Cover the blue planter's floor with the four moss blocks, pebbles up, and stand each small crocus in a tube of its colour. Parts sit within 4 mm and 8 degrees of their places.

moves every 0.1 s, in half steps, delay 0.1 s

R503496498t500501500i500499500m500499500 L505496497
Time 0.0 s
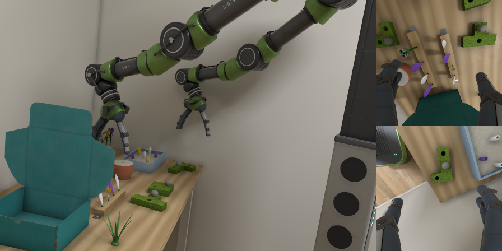C511 R517587680500600500415500553126t500425646i512574647m488574647e565501637 L446587573500600500585500447126t500575645i512426647m488426647e498496539

R501500490500504500500t500509500i500491500m500491500 L493488504503500505500
R497506481500512500500t500512500i500488500m500488500 L476474515507500512500
R491514463499520498500t500511500i500489500m500489500 L453450530514500522500
R487520449499530498500t500510499i500490499m500490499 L431426541520500532500
R481524436499538498500t500511500i500489500m500489500 L418404547526500541500
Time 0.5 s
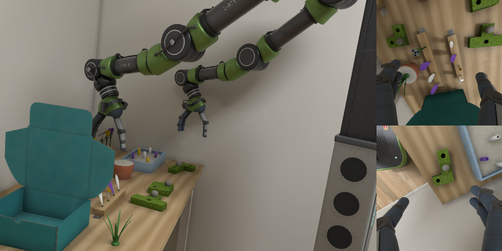C511 R515589677501600500419501559107t500437646i512561647m488561647e564501637 L441583577493600504585508447126t500575645i512426647m488426647e498497539

R480526427501546497500t500511500i500489500m500489500 L413386545530498547500
R482526419501548497500t500512500i500488500m500488500 L418374535531498549500
R484526414502550499500t500511500i500489500m500489500 L425362523532496551500
R485524412501550502500t500511500i500489500m500489500 L434356504531494549500
R485524412501550502500t500511500i500488500m500488500 L442352482529492550500
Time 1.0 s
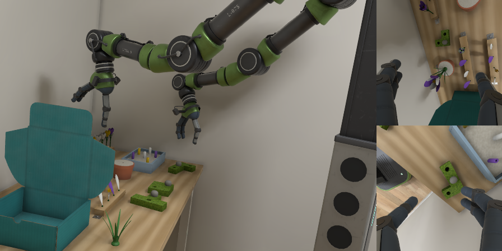C511 R511594663502600500441501581073t500454646i512544647m488544647e565505631 L423559585463590524577544454126t500575645i512426647m488426647e503505534

R486522414501550502500t500504500i500497500m500497500 L451354455528490548500
R485524415501550502500t500516497i500488498m500488498 L461358430525486548500
R485526415501550502500t500503500i500498500m500498500 L470370403523482544500
R484526414501550502500t500514497i500488498m500488498 L478384382521480541500
R484528414501550502500t500496501i500501501m500501501 L484402361515476535500
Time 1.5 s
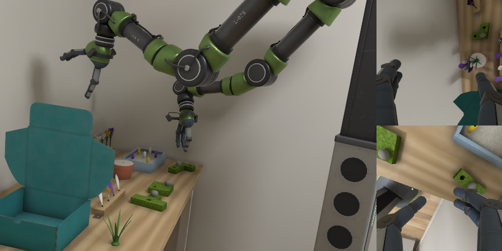C511 R507600644502600501475500597047t500468645i512532646m488532646e572516619 L412529572432565534559576473126t500575645i512426647m488426647e511515523

R482528415501550502500 L489418347512474530500
R483528416501552502500 L494436336509472525500
R481528417501552502500 L500452330507470522500
R483528416501550502500 L505466327504468518500
R481528417501550502500 L510478324502466515500
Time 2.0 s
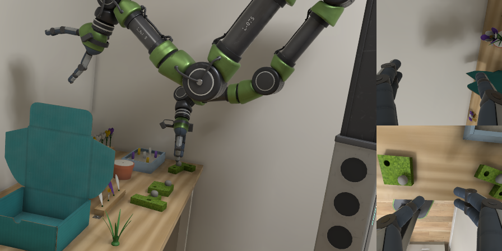C511 R503605629502600501507498600051t500465645i512533647m488533647e577520612 L410516543418551525549586487126t500575645i512426647m488426647e516520513

R481528417501550502500 L517486324502466511500
R484528418501550502500 L523494323500466507500
R485526424502546503500 L530500325500466504500
R488524432501542502500 L535504327500464504500
R489518445501534502500 L541508328499464503500
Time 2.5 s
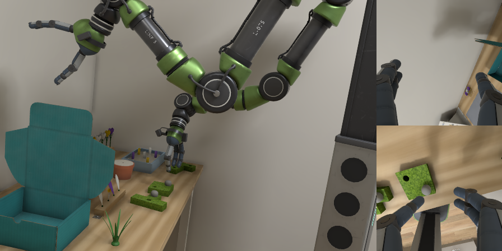C511 R499611613502600502540497592052t500465646i512533647m488533647e582524604 L413514507411545506545589499126t500575645i512426647m488426647e523525502

R491512459501524502500 L547512331498464501500
R496508474501516502500 L554516334500464500500
L562518336499464498500
L570520340499462498500
R502498499 L576522343501462497500
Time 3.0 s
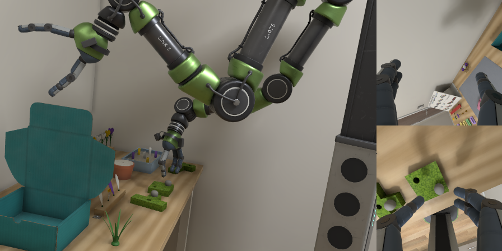C511 R497614606502600503553497585052t500465646i512533647m488533647e583525601 L422518473412545484544589510126t500575645i512426647m488426647e531527494

L583524346501462497500
L590526349501462494500
L597528354501462494500
L603528360501462494500
L610528367501462494500
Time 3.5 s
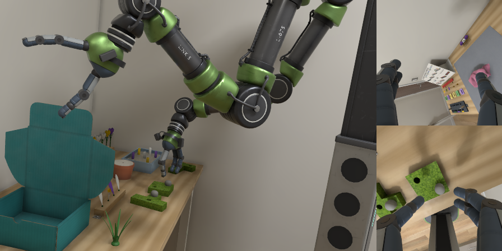C511 R497614606502600503553497585052t500465646i512533647m488533647e583525601 L438523442420548463542588522126t500575645i512426647m488426647e539529489

L618530372501460494500
L624530377504460495500
L630532383504460495500
L635532392504460495500
L639532398504460495500
